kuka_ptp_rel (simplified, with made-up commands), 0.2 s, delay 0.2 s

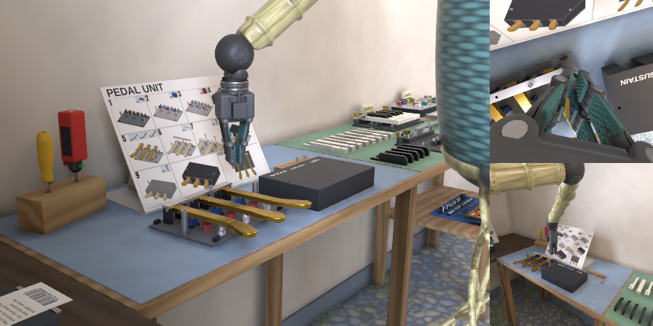R joints 104 31 45 101 -83 -51 -83, 725 -143 110, 0 0 -100, -55 -83 0, 7. Torso joints 803. Camera -124 826 432, 62 -74 -26, -76 -65 0

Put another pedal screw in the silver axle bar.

PTP_REL {A1 -0.10, A2 -3.84, A3 1.13, A4 -0.27, A5 1.03, A6 0.02, A7 4.93}
GRIP(0.0)
SET_torso({t1 -0.8})
